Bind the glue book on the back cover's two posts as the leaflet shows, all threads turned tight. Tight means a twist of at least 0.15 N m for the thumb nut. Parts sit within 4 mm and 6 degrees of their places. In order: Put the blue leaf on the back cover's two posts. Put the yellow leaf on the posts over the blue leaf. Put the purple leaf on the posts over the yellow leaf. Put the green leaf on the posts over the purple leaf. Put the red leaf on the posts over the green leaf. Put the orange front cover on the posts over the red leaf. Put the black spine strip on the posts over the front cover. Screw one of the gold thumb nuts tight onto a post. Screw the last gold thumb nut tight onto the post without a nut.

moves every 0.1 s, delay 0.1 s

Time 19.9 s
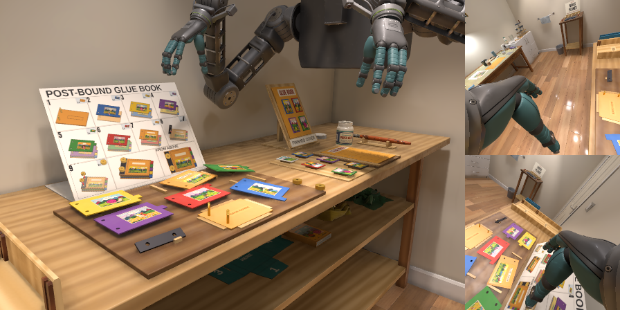C514 R472505515500600500432500427096t515488623i521606624m504606625r487607622e491526591 L573512445480598505502496600096t515512623i521394624m504394625r487393622e666496451

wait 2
Li501500500r500511501
Li502500500m501500500r500542494
Li502500500m502500500r502563467
Lr503551448
Lr503523456
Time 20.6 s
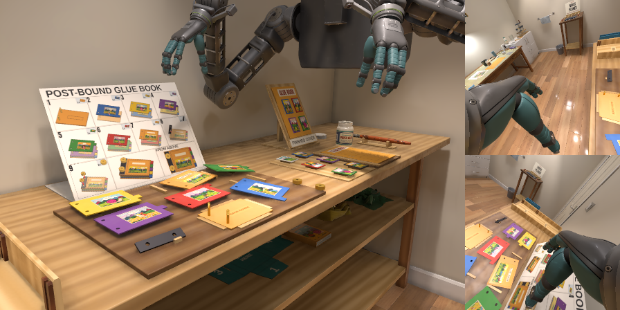C514 R472505515500600500432500427096t515488623i521606624m504606625r487607622e491526591 L573512445480598505502496600096t515512623i523395624m505394625r488437613e666496451

hold
Lr500500492
Lt500499500i499500500m499497499r500499496
Lt503484502i498504501m498486497
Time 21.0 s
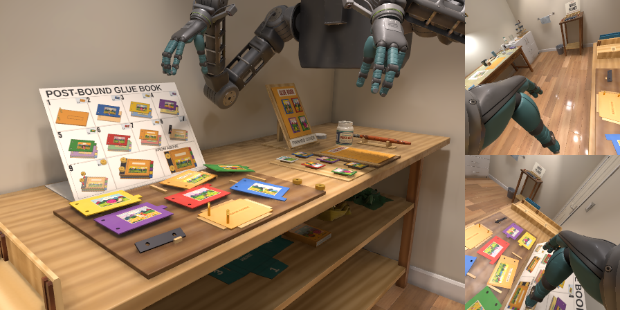C514 R472505515500600500432500427096t515488623i521606624m504606625r487607622e491526591 L573512445480598505502496600096t515512623i523394624m506394625r490460568e666496451

Li499517504
Li501519504m499489498
Li502520503m500494499
Li502520500
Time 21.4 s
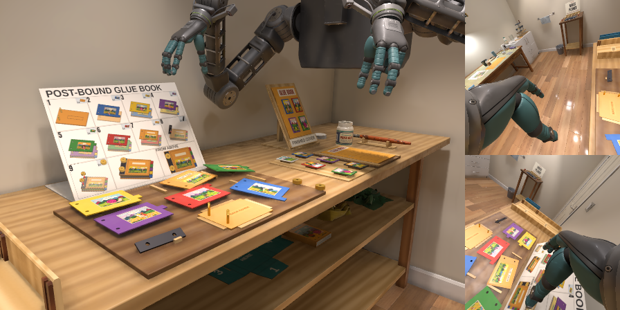C514 R472505515500600500432500427096t515488623i521606624m504606625r487607622e491526591 L573512445480598505502496600086t518497625i523411628m504379622r490459566e666496451

Li501520499
Li499519498
Li498519496
Li497518495
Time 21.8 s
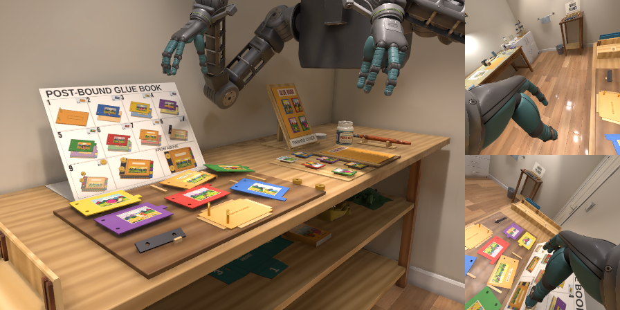C514 R472505515500600500432500427096t515488623i521606624m504606625r487607622e491526591 L573512445480598505502496600075t518496625i523436627m504377622r490459566e666496451

Li497518493
Li498513494
Li499509495
Li500505496
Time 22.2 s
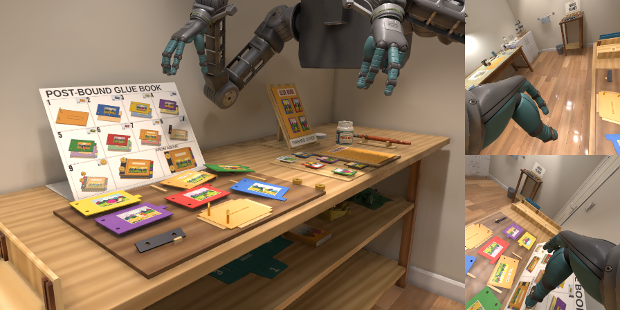C514 R472505515500600500432500427096t515488623i521606624m504606625r487607622e491526591 L573512445480598505502496600065t518496625i520457619m504376622r490459566e666496451

R500499500 L500499500i500504496
R500496500e500496500 L500496500i500503496e500496500
R500489500e500489500 L500489500i500503496e500489500
R500481500e500481500 L500481500i500503496e500481500
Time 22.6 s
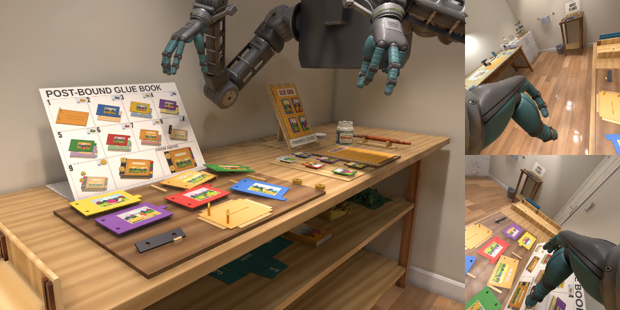C514 R472504515500600500432500427096t515488623i521606624m504606625r487607622e491526591 L573511445480598505502496600062t518496625i520462615m504376622r490459566e666496450

R500475500e499476498 L500475500i499503496e499477499
R500473500e498475497 L500473500i499503496e498477499
R500475500e499477498 L500475500i499502496e498478499
R500478500e500478500 L500478500i500502496e499479500
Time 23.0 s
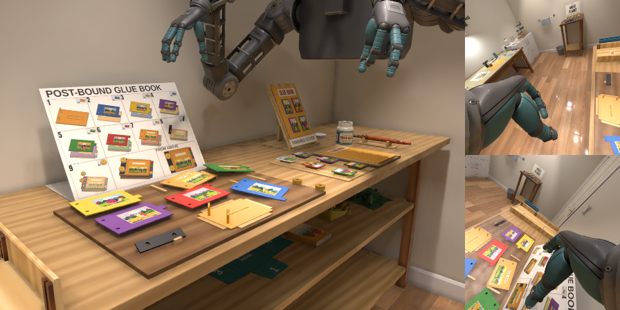C514 R472494515500600500432500427096t515488623i521606624m504606625r487607622e490515590 L573500445480598504502496600060t518496625i519467609m504376622r490459566e665485450

R500479500e501478501 L500479500i500501496e500478500
R500478500e500477500 L500478500i500501496e500477500
R500478500e500478500 L500478500i500501495e500477500
R500479500e500478500 L500479500i500502495e500478500
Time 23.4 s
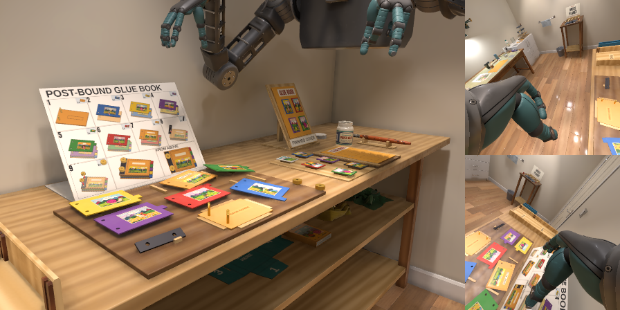C514 R472485515500600500432500427096t515488623i521606624m504606625r487607622e490506590 L573492445480598505502496600059t518496625i519468603m504376622r490459566e665476450

R500479500e500478500 L500479500i500502495e500479500
R500479500e500479500 L500479500i500501495e500479500
R500481500e501480501 L500481500i500501495e501480501
R500487500e503483504 L500487500i500500495e503481501
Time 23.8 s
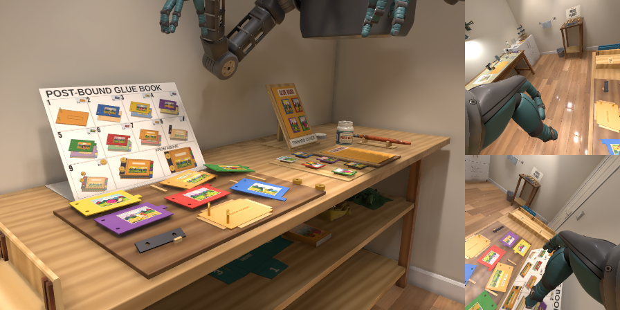C514 R472476515500600500432500427096t515488623i521606624m504606625r487607622e491497590 L573483445480598505502496600058t518496625i519470596m504376622r490459566e665468450

R500494500 L500494500i500500495
Li500500495
Li500500495
Li500500495
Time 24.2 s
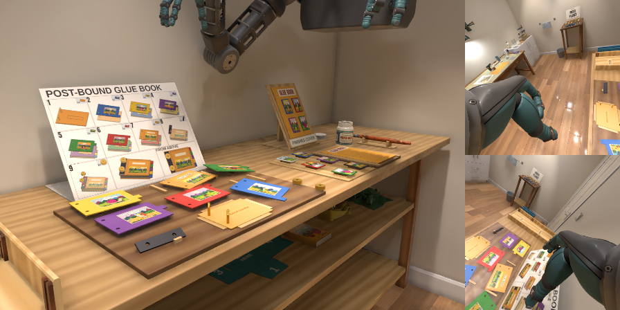C514 R472474515500600500432500427096t515488623i521606624m504606625r487607622e491495591 L573481445480598505502495600058t518496625i519471590m504376622r490459566e666465451

Li500499495
Li500499495
Li500499495 B503500500
Li500499495 B512500500
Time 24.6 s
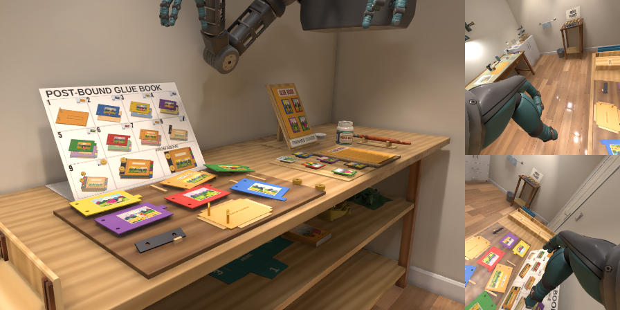C514 R472474515500600500432500427096t515488623i521606624m504606625r487607622e491495590 L573481445480598505502496600058t518496625i519470583m504376622r490459566e666465450

Li500498495 B524500500
Li500498495 B537500500
Li500498496 B548500500
Li500498496 B558499500
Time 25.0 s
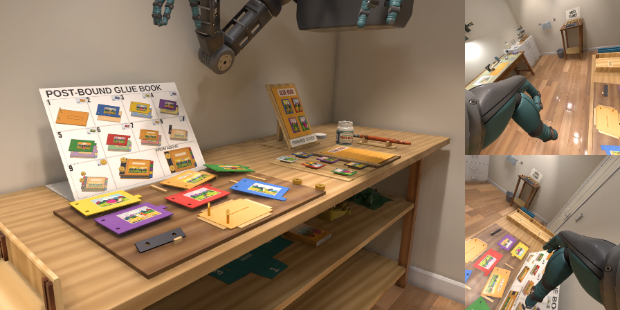C514 R466474509500600500432500427096t515488623i521606624m504606625r487607622e486495585 L567481440480598505502496600059t518496625i519468577m504376622r490459566e660465445

Li501498496 B565499500
Li501498496 B569500500
Li501497496 B571500500
Li500497496 B571500500
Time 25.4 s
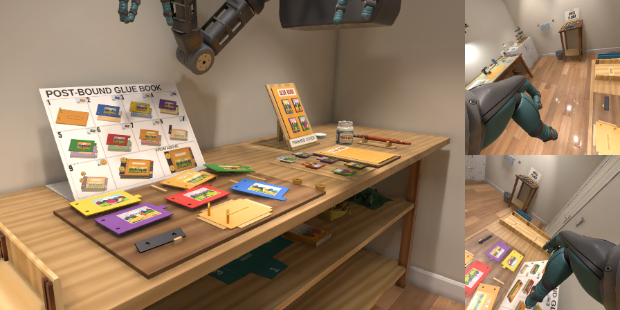C514 R447474488500600500432500427096t515488623i521606624m504606625r487607622e464495561 L548481419480598505502496600061t518496625i520465571m504376622r490459566e638465421

L499500501i500497496 B568500500
Li500497497 B563500501
Li500497497 B555499501
Li501497497 B546499500
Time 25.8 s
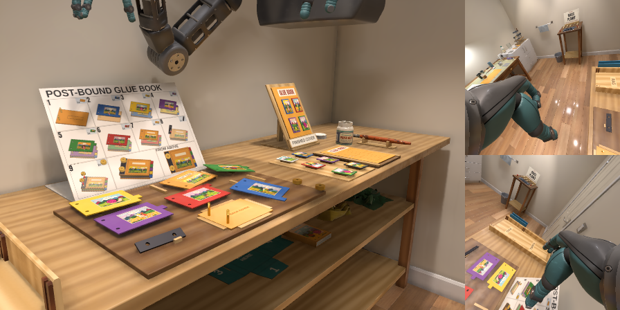C514 R428474468500600500432500427096t515488623i521606624m504606625r487607622e446495542 L529481399480598505501496600063t518496625i520461566m504376622r490459566e621465403

B535500500
B523500500
B511500500
hold
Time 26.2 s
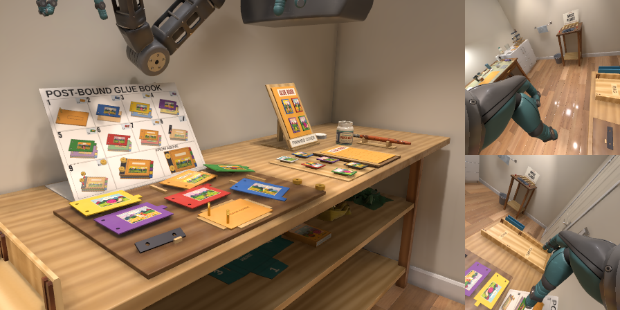C514 R419474459500600500432500427096t515488623i521606624m504606625r487607622e438495535 L520480389480598505501496600064t518496625i521458564m504376622r490459566e613465395

hold
hold
hold
hold
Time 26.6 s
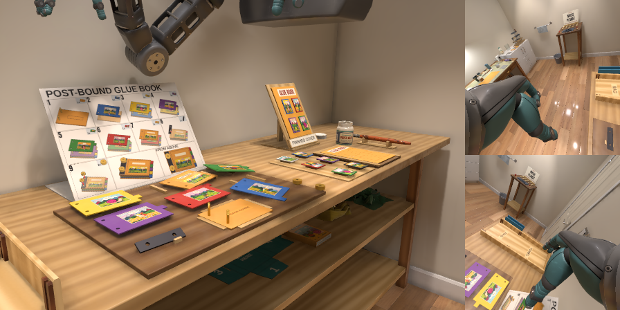C514 R419474459500600500432500427096t515488623i521606624m504606625r487607622e439495535 L520481390480598505502496600064t518496625i521458564m504376622r490459566e613465395

L500513500500506499500
L499528501500513497500
L499545504499523495500
L497553508498532493500
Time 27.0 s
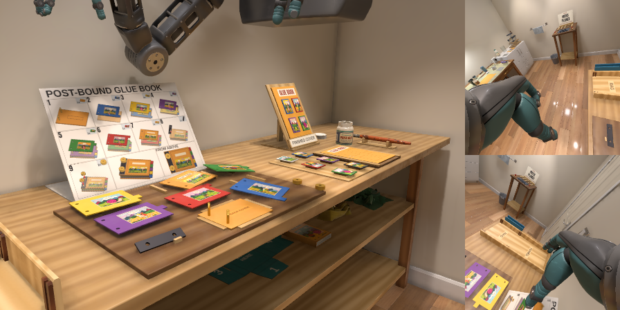C514 R419474459500600500432500427096t515488623i521606624m504606625r487607622e439495535 L520488390484598507513495599064t518496625i521458564m504376622r490459566e619464397

L497555513496537492500
L497551517495539493500
L497546521495540493500
L497542523494540493500
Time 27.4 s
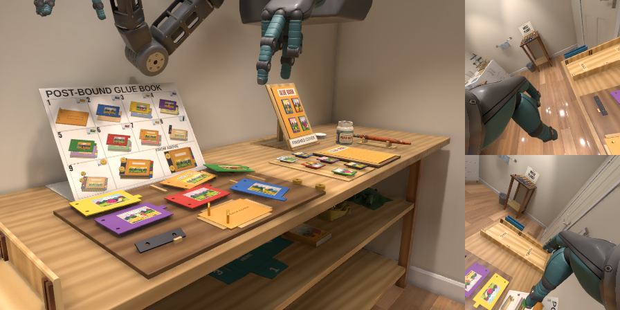C514 R419474459500600500432500427096t515488623i521606624m504606625r487607622e438495535 L520509396498600507559496580064t518496625i521458564m504376622r490459566e626462401

L497538526493539494500
L498535528493539496500
L499532529492540497500
L499529530491540497500
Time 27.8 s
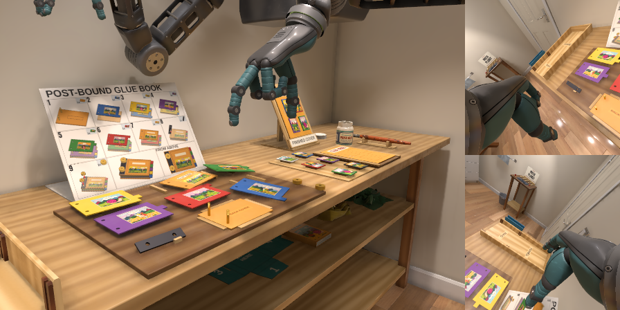C514 R419474459500600500432500427096t515488623i521606624m504606625r487607622e438495535 L519522405507600498589495544064t518496625i521458564m504376622r490459566e627464402

L499527532491539498500
L499526533491539500500
L500524534491540501500
L500523534491540502500
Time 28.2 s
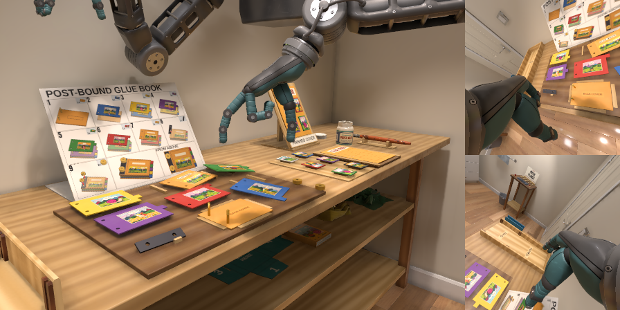C514 R419474459500600500432500427096t515488623i521606624m504606625r487607622e438495535 L519533417504598482600495492064t518496625i521458564m504376622r490459566e626467403

L500521535492540503500
L500521535492540504500
L501520536493540505500
L501519537494540506500
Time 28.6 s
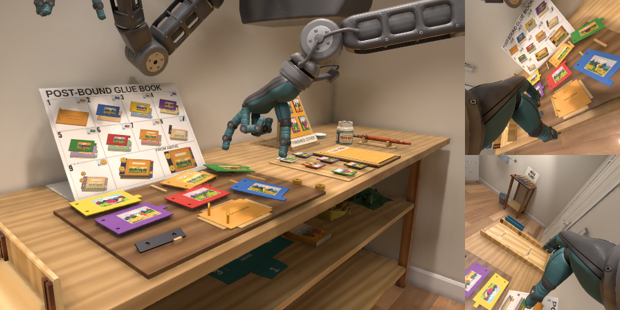C514 R419474459500600500432500427096t515488623i521606624m504606625r487607622e438495535 L518542430487595473581494441064t518496625i521458564m504376622r490459566e624470403

L501519537494540507500
L501519538495540507500
L500520540496540508500
L500521541498540508500
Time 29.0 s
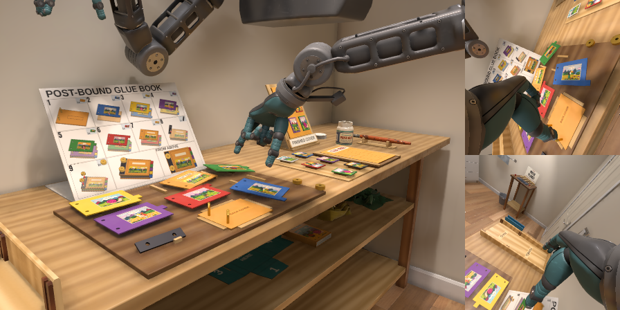C514 R419474459500600500432500427096t515488623i521606624m504606625r487607622e438495535 L517550447463591481533493406064t518496625i521458564m504376622r490459566e616475401

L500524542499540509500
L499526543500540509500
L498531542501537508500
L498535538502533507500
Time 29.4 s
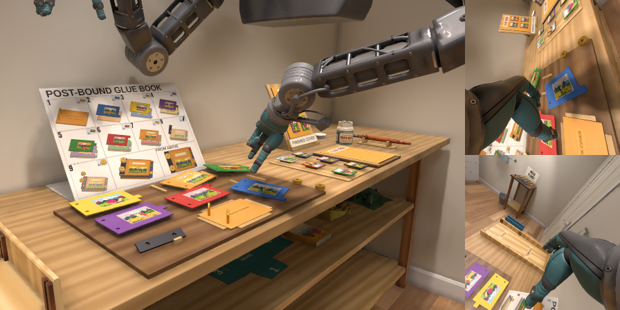C514 R419474459500600500432500427096t515488623i521606624m504606625r487607622e438495535 L516559463448586501487493401064t518496625i521458564m504376622r490459566e607481401

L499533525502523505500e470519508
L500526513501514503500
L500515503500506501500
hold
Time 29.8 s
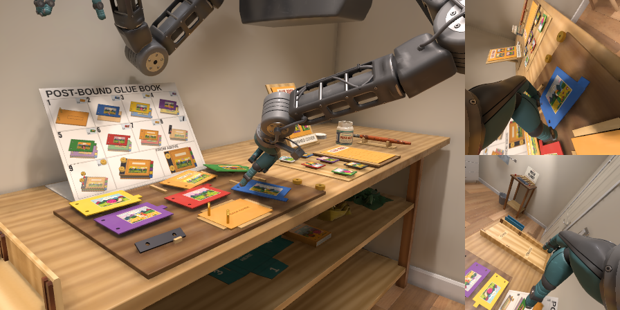C514 R419474459500600500432500427096t515488623i521606624m504606625r487607622e438495535 L516571474446581521455493411064t518496625i521458564m504376622r490459566e595489404

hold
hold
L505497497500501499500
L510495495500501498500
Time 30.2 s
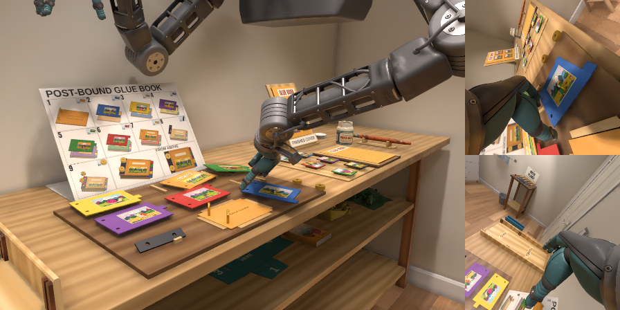C514 R419474459500600500432500427096t515488623i521606624m504606625r487607622e438495535 L516573474447582522453493412064t518496625i521458564m504376622r490459566e595489404

L513497494500501498500
L511501496500501498500
L506503498
hold
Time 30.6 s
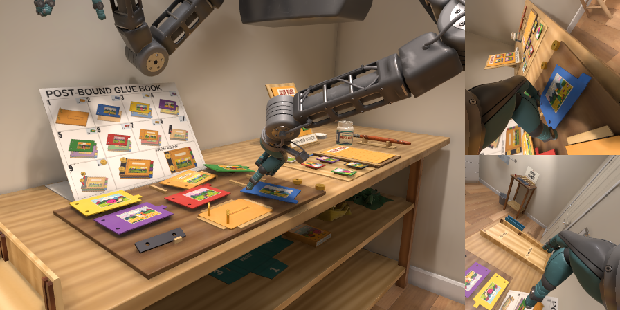C514 R419474459500600500432500427096t515488623i521606624m504606625r487607622e438495535 L520572473449583523452494413064t518496625i521458564m504376622r490459566e597488404

L500500500
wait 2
L499507501
L498513501
L499516502
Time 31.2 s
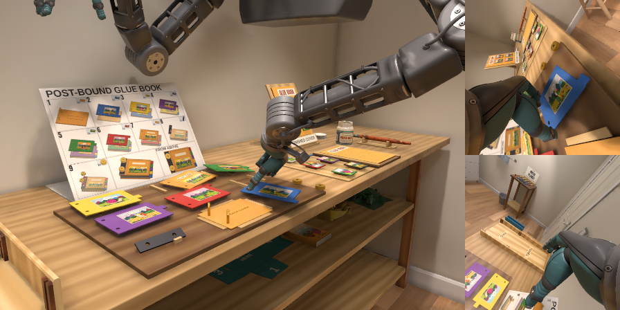C514 R419474459500600500432500427096t515488623i521606624m504606625r487607622e438495535 L520573473449583523452494413064t518496625i521458564m504376622r490459566e597488404

L499512500
L500507500499500500500
hold
Lt500500499
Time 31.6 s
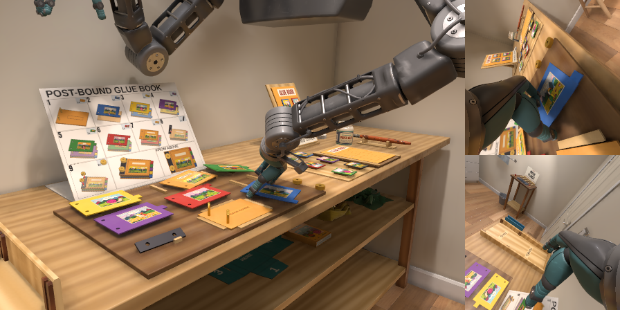C514 R419474459500600500432500427096t515488623i521606624m504606625r487607622e438495535 L520578473449583523452494413064t517496625i521458564m504376622r490459566e596490405

hold
Lt500499499
Lm500507503
Lt502490501
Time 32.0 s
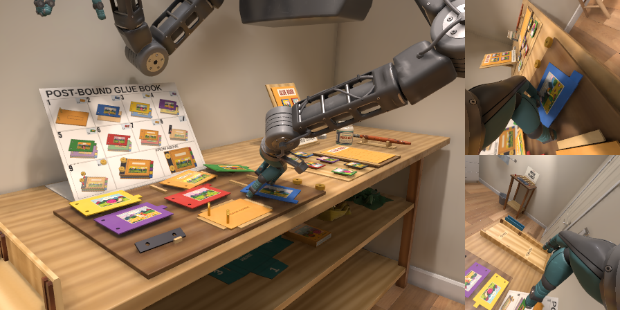C514 R419474459500600500432500427096t515488623i521606624m504606625r487607622e438495535 L520578473449583522452494413064t517497624i521458564m504377622r490459566e596490405

L500501500t502487501m500507503
Lt502486500m500507502
Lt501486500m500507502
Lt502486499m500507502
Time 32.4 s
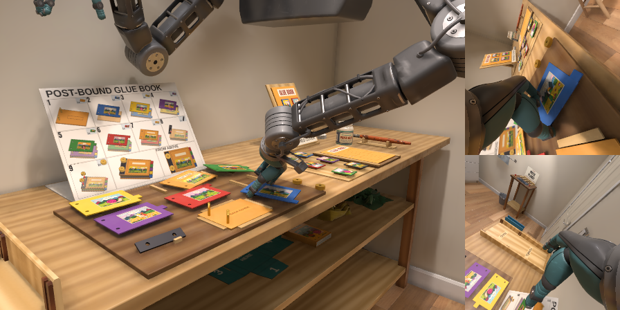C514 R419474459500600500432500427096t515488623i521606624m504606625r487607622e438495535 L520578473449583522452493413054t516490625i521458564m503382625r490459566e596490405

hold
Lm501507502
Lt502488499
Lt502489499
Lt501490499
Lt501491499
Lt501492499
L501499501
L501490501t500493500
L500477501
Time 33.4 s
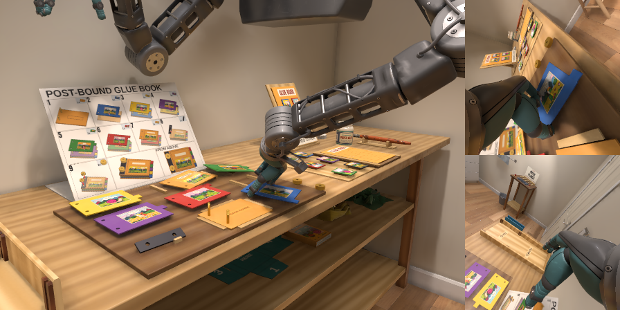C514 R419474459500600500432500427096t515488623i521606624m504606625r487607622e438495535 L520577473449583522452494413053t516489624i521458564m504383624r490459566e596490405

L500460499t499494501
L499451496500498500500t499495501
L494454484499489497500t499496500
L487465470498479494500t499497500
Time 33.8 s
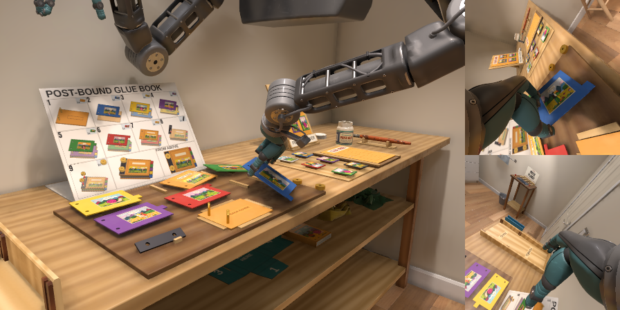C514 R419474459500600500432500427096t515488623i521606624m504606625r487607622e438495535 L520562472449583521453494412054t516490625i521458564m504383625r490459566e599485402

L483479461498470491500t499498499
L482490460499466489500e508487494
L482499462500464488500
L481503462501464489500
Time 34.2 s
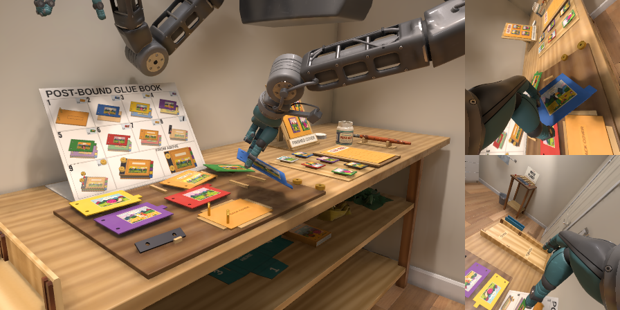C514 R419474459500600500432500427096t515488623i521606624m504606625r487607622e438495535 L514554456456590499492496400055t515492624i521458564m504384625r490459566e604478398

L482506463502464489500
L483510463503464489500
L483518463505465491500
L484524466505469492500
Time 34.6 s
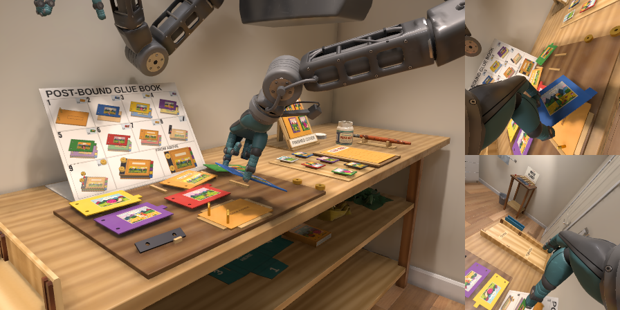C514 R419474459500600500432500427096t515488623i521606624m504606625r487607622e438495535 L507559439477596485545497411055t515492624i521458564m504385625r490459566e604479399

L489526476504478495500
L494522488502487497500
L499514496501494499500
hold
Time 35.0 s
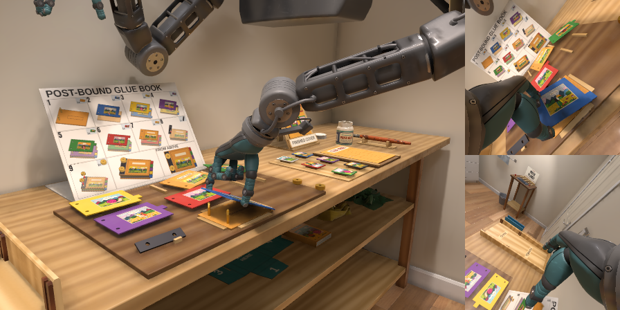C514 R419474459500600500432500427096t515488623i521606624m504606625r487607622e438495535 L504567432486598485563497423055t515492624i521458564m504385625r490459566e603482401

hold
hold
hold
L498499500505500495500
L497498500510499491500
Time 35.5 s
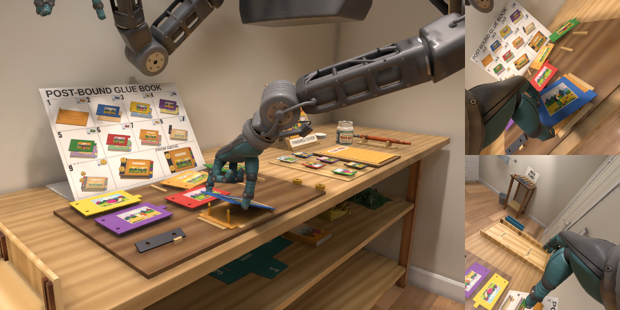C514 R419474459500600500432500427096t515488623i521606624m504606625r487607622e438495535 L505568432486598485564497423055t515492624i521458564m504385625r490459566e603483401

L496498499513499488500
L498500499513499488500
L497501500513499488500
L497501499513498489500
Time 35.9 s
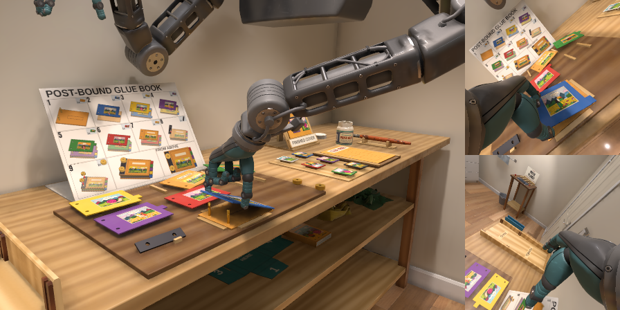C514 R419474459500600500432500427096t515488623i521606624m504606625r487607622e438495535 L504568432502600502565500424055t515492624i521458564m504385625r490459566e595484400

L498501499509499493500
hold
L500500501500500499500
hold
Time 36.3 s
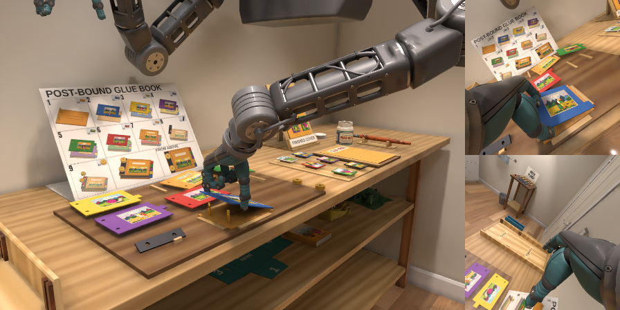C514 R419474459500600500432500427096t515488623i521606624m504606625r487607622e438495535 L504568432510599513566503425055t515492624i521458564m504385625r490459566e592485401

hold
hold
L499500499504500496500
L498499498509500491500
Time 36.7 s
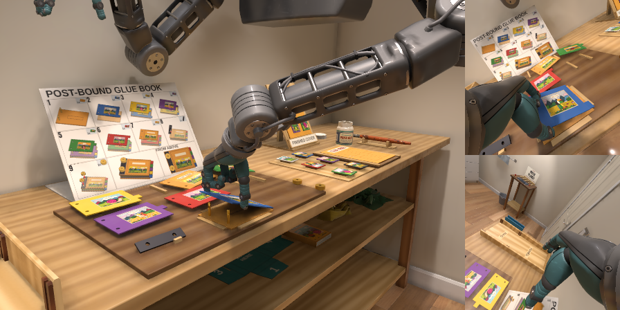C514 R419474459500600500432500427096t515488623i521606624m504606625r487607622e438495535 L504568432510599512566502425055t515492624i521458564m504385625r490459566e592485401

L496499497512500488500e477503501
L497500497512500488500
L498501497512500488500
L498502498511500489500
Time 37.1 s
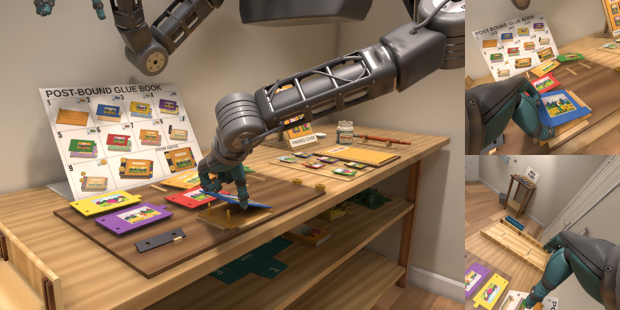C514 R419474459500600500432500427096t515488623i521606624m504606625r487607622e438495535 L503568432525593528567504426055t515492624i521458564m504385625r490459566e582487402

L498501499507500492500
hold
hold
hold
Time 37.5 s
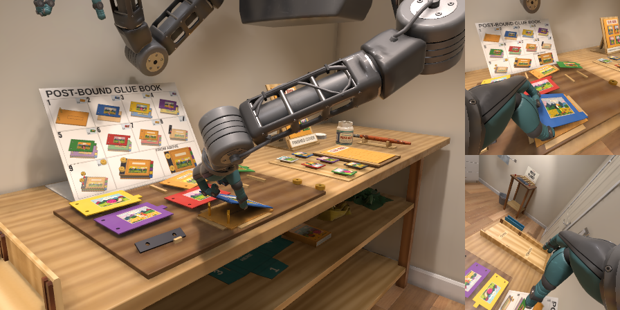C514 R419474459500600500432500427096t515488623i521606624m504606625r487607622e438495535 L503568432533587536567505426055t515492624i521458564m504385625r490459566e578488403

hold
L499500499505500496500
L499500498510500491500
L498501497512500488500
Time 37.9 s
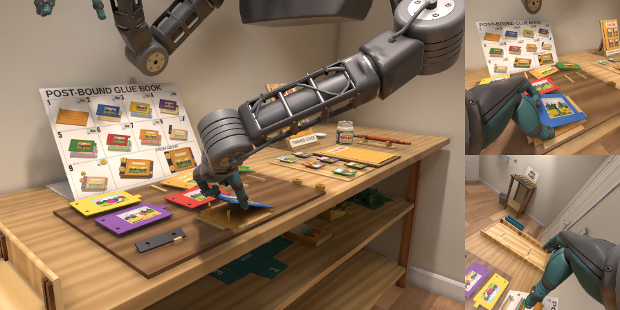C514 R419474459500600500432500427096t515488623i521606624m504606625r487607622e438495535 L503568431538583541568506427055t515492624i521458564m504385625r490459566e575489404

L498502497512500488500
L499503498512500488500
L499503498512500489500
L499502499508500493500
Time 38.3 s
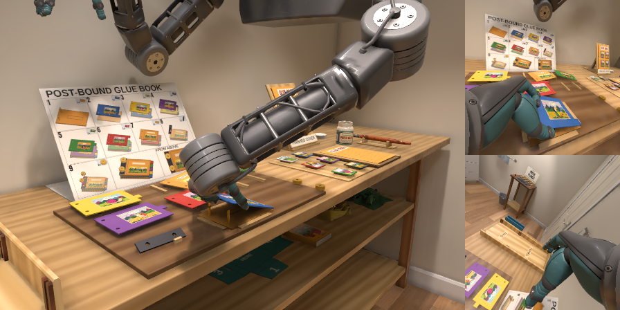C514 R419474459500600500432500427096t515488623i521606624m504606625r487607622e438495535 L503568431550568554569507428055t515492624i521458564m504385625r490459566e563492409

L499501500503500497500
hold
hold
L500500500
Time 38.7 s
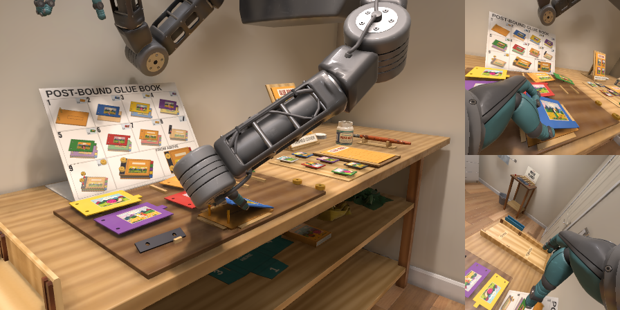C514 R419474459500600500432500427096t515488623i521606624m504606625r487607622e438495535 L503569431551565556569508428055t515492624i521458564m504385625r490459566e560492410

L500500499502501497500
L499500498506500493500
L497501499510500490500
L498502499510500490500
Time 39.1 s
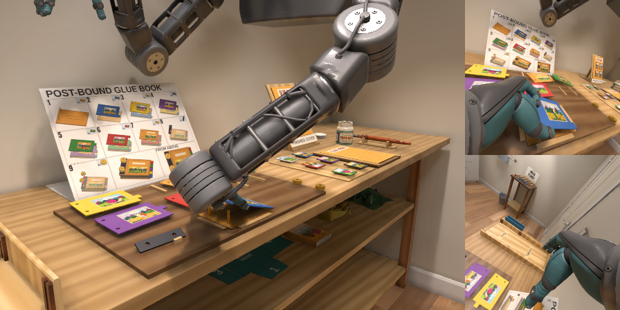C514 R419474459500600500432500427096t515488623i521606624m504606625r487607622e438495535 L503568430555559560570507429055t515492624i521458564m504385625r490459566e557492412

L499500501507500493500
L501499501
hold
L502500499
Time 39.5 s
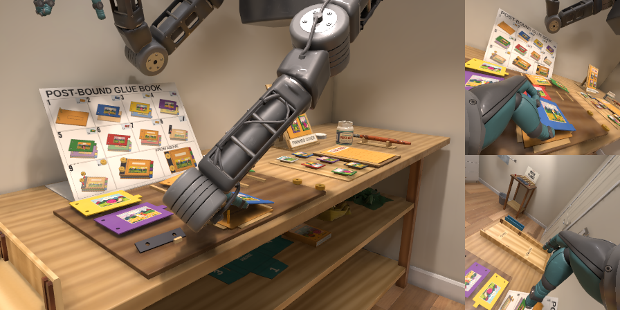C514 R419474459500600500432500427096t515488623i521606624m504606625r487607622e438495535 L503568430559549564571508430055t515492624i521458564m504385625r490459566e542491422

hold
hold
L500500500
hold
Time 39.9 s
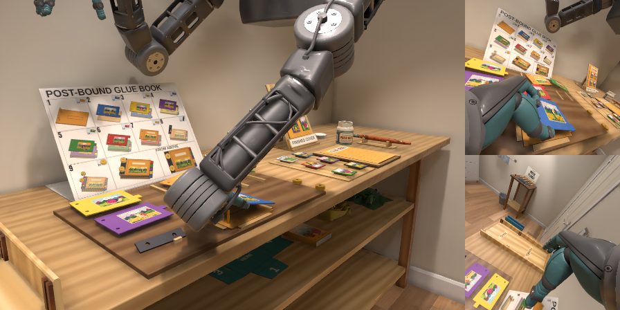C514 R419474459500600500432500427096t515488623i521606624m504606625r487607622e438495535 L503568430559549564570508429055t515492624i521458564m504385625r490459566e542491421

L500499501501500499500
hold
hold
hold
